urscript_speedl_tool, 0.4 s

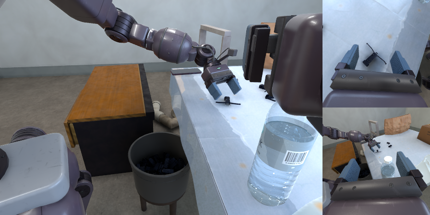R 140 38 182, 26 7 96, 97 -5 -26, 94. L 231 292 629, 37 58 -73, -89 0 -46, 82. Camera 889, -1 49 87, 100 2 0

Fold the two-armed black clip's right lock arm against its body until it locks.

speedl(in_tool([0.000, 0.000, 0.000, 0.00, 0.00, 0.00]), a=5) # right
rq_move(0) # right
speedl(in_tool([-0.038, 0.006, 0.039, -0.01, 0.00, 0.00]), a=5) # left
rq_move(33) # left
